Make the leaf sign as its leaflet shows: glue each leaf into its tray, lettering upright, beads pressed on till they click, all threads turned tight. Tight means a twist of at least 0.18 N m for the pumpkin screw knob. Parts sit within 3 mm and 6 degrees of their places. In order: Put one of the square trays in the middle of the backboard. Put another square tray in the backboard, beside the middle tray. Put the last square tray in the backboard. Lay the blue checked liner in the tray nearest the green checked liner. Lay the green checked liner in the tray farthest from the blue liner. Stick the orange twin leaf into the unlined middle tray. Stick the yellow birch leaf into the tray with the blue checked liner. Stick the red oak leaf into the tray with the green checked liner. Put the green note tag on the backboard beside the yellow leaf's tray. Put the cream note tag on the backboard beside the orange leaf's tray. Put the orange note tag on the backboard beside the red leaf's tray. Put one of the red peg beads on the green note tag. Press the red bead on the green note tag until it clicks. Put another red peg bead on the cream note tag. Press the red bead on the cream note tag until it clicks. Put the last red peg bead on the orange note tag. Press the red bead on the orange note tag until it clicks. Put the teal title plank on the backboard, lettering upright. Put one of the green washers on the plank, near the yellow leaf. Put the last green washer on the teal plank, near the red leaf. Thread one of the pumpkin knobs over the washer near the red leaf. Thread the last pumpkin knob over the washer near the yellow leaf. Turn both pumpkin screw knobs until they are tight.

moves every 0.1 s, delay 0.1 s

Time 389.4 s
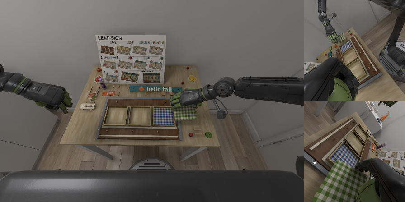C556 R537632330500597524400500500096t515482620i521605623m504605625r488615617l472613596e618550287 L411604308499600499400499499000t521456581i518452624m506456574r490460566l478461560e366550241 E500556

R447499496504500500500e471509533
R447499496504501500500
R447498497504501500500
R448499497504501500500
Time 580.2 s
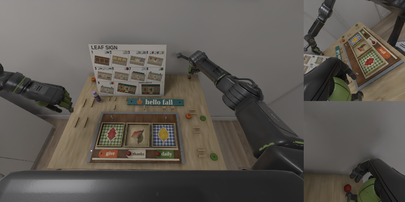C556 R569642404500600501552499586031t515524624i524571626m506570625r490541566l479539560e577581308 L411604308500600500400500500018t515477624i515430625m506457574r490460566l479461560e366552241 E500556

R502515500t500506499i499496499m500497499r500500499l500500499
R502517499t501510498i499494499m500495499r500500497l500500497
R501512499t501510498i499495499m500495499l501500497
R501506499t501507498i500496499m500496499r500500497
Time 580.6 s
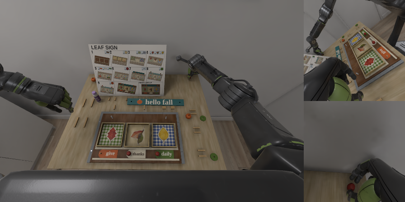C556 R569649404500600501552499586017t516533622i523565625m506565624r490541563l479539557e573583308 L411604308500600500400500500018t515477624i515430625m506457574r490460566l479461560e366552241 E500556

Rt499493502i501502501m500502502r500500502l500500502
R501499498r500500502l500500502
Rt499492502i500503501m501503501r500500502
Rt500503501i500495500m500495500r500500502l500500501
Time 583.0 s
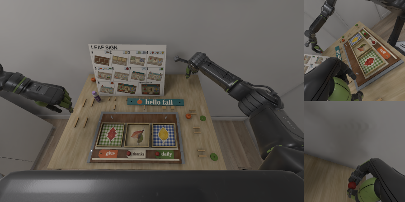C556 R557636389500600501529499596012t515533624i524560626m506560625r490541557l479540552e592584300 L411604308500600500400500500018t515477624i515430625m506457574r490460566l479461560e366552241 E500556

R469500468499481500500
R470499469499481501500t500509497r500502499l500501499
R470500469500481501500
R469500469500482500500
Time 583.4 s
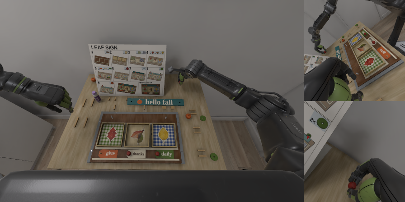C556 R543637376500600501500499600012t514533624i524559625m506560625r490543556l478542551e598586296 L411604308500600500400500500018t515477624i515430625m506457574r490460566l479461560e366552241 E500556

R470500469499482500500
R470499469499482501500e504499497
R470499469500482501500
R470499469500482500500
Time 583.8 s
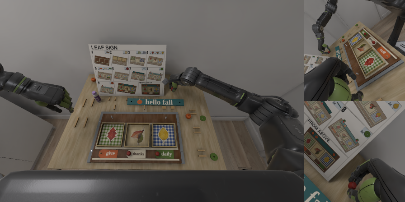C556 R529637362500600501473499596012t514533624i524559625m506560626r490543556l478542550e599587294 L411604308500600500400500500018t515477624i515430625m506457574r490460566l479461560e366552241 E500556

R470500468499481500500
R470499469500481500500
R470499469500482500500
R470499469499482501500
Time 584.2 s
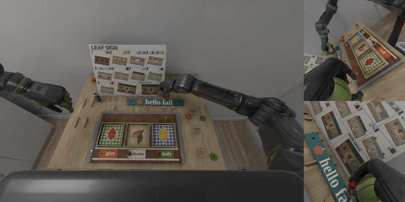C556 R515637349501600501447500585012t514533624i524559625m506560626r490543556l478542550e598588295 L411604308500600500400500500018t515477624i515430625m506457574r490460566l479461560e366552241 E500556

R470499469499482501500
R470499469500482500500e490500507
R470499469500482500500e488500509
R470499469500482500500e486501509
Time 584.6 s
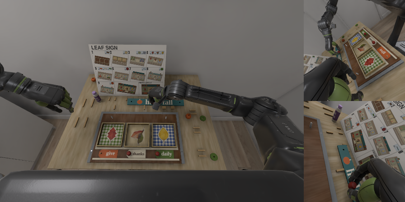C556 R502637335501600500426500567012t514533624i524559625m506560626r490543556l478542550e593589298 L411604308500600500400500500018t515477624i515430625m506457574r490460566l479461560e366552241 E500556

R470499468500482501500t502509498i500495499
R470499469500482501500
R470499469500482500500
R471499469500482500500
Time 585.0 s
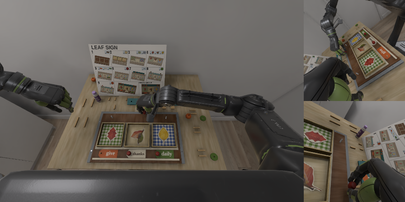C556 R488637322500600501410500544011t515533624i525559626m506560626r490543556l478542550e585590301 L411604308500600500400500500018t515477624i515430625m506457574r490460566l479461560e367552241 E500556

R471499469499482500500
R470499469499482500500
R470499469500482500500
R471499469500482501500
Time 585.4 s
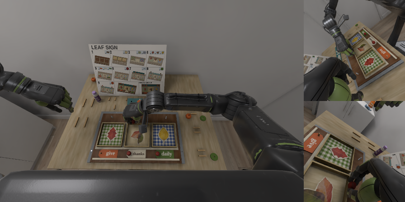C556 R474637308501600500402501517011t515533624i525559626m506560626r490543556l478542550e574590305 L411604308500600500400500500018t515477624i515430625m506457574r490460566l479461560e367552241 E500556

R470499469500481501500
R470499468500482500500
R471498469500482500500
R471499469500482500500
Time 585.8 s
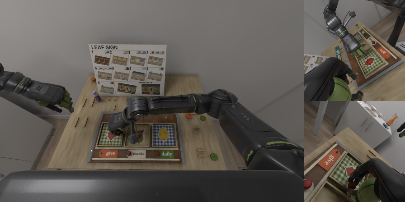C556 R461637295501600500401501489011t515533624i525559626m506560626r490543556l478542550e559590308 L412604308500600500400500500018t515477624i515430625m506457574r490460566l479461560e367552241 E500556

R470499469500482501500
R471499469500482501500
R471499469500482500500e460507490
R473500471500484500500e462508487
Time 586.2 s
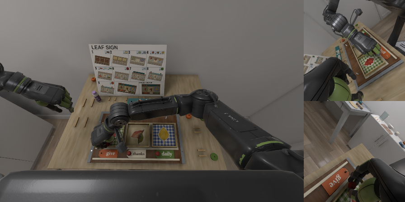C556 R447638281501600500408501462011t515533624i525559626m506560626r490543556l478542550e542591306 L412604309500600500400500500018t515477624i515430625m506457574r490460566l479461560e367552241 E500556

R482506480500489501500e474507489
R491511489500494501500e487510490
R498508496500498500500e494509493
hold
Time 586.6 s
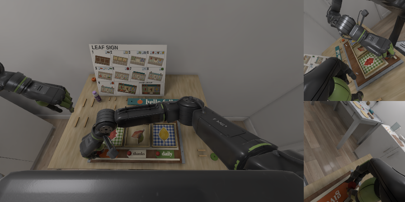C556 R442641276501600500413501451011t515533624i525559626m506560626r490543556l478542550e535595302 L412604309500600500400500500018t515477624i515430625m506457574r490460566l479461560e367552242 E500556

hold
hold
R501501500500500501500
R501503501
R501504501
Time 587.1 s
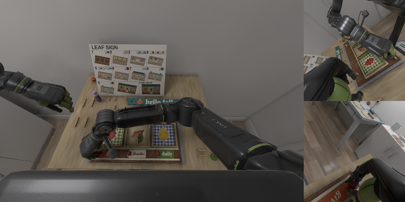C556 R442642276500600500413500451011t515533624i525559626m506560626r490543556l478542550e536595302 L412604309500600500400500500018t515477624i515430625m506457574r490460566l479461560e367552242 E500556

R501503499
R501501499
hold
hold
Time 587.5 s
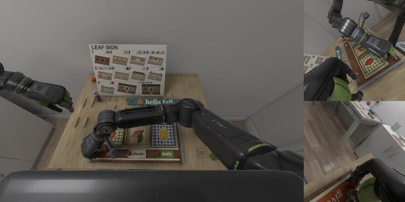C556 R442643276500600500413500451011t515533624i525559626m506560626r490543556l478542550e536596301 L412604309500600500400500500018t515477624i515430625m506457574r490460566l479461560e367552242 E500556

R501502499499500500500
R501504499
R501503499
hold
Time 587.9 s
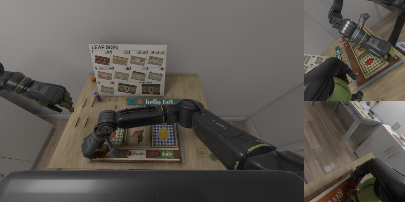C556 R442644276500600499413500451011t515533624i525559626m506560626r490543556l478542550e536596301 L412604309500600500400500500018t515477624i515430625m506457574r490460566l479461560e367552241 E500556

hold
hold
Rt501504499i499497499m500498499
Rt500499500i500499500m500499500
Rt500498500i500502500m500502500
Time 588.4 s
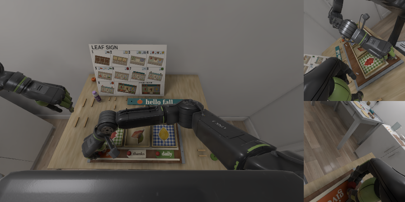C556 R442645276500600499413500451012t515533625i525559626m506560626r490543556l478542550e536597301 L412604309500600500400500500018t515477624i515430625m506457574r490460566l479461560e367552241 E500556

Rt500496500i500505500m500505500
Rt500493500i500510500m500509500r500499502l500499501
Rt500495500i499508500m500506500r500496504l501498505
Ri499504500r500499505l500499504
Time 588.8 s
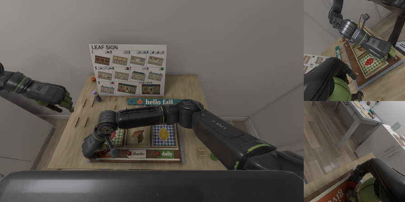C556 R442645276500600499413500451025t515527625i525567626m507567626r490542557l478541551e536597301 L412604309500600500400500500018t515477624i515430625m506457574r490460566l479461560e367552242 E500556

Ri499500500r500499503l501498504
Rr500501504l500499504
Rl501499504
R501496499r500501503
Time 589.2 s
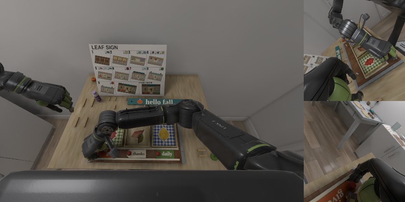C556 R442645276500600499413500451028t515525625i524568626m507568626r490541563l478539557e536597301 L412604309500600500400500500018t515477624i515430625m506457574r490460566l479461560e367552242 E500556

R501492499r500500502
R500488498l500500501
R500487498r500499501
R501490498
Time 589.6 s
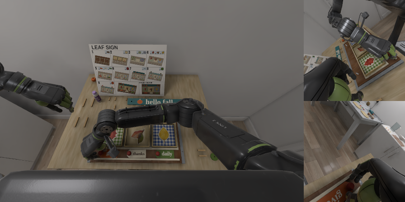C556 R441641276500600499413500451028t515525625i523568626m507568626r490541565l479539559e535595302 L412604309500600500400500500018t515477624i515430625m506457574r490460566l479461560e367552242 E500556

Rr500499501
hold
hold
Rt500506500i500493500m500494500
hold
